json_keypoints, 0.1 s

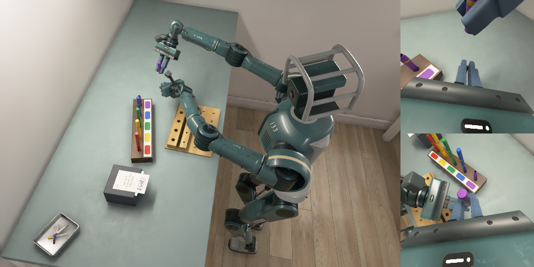R 682 -191 208, 18 62 -77, 96 -28 0, 15. L 662 -192 117, 66 -55 -51, -64 -77 0, 6. Base. Camera 241 861 1219, 12 -59 -80, -96 -29 7
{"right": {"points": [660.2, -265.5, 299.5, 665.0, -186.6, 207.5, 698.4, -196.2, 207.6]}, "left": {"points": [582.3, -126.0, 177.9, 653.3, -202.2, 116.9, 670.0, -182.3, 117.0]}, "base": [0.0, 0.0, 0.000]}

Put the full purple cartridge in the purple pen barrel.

{"right": {"points": [660.0, -265.0, 299.8, 672.0, -188.1, 207.9, 691.2, -193.6, 208.0]}, "left": {"points": [582.1, -125.6, 178.2, 653.1, -201.8, 117.2, 669.8, -181.8, 117.3]}, "base": [7.4, -22.3, 0.037]}
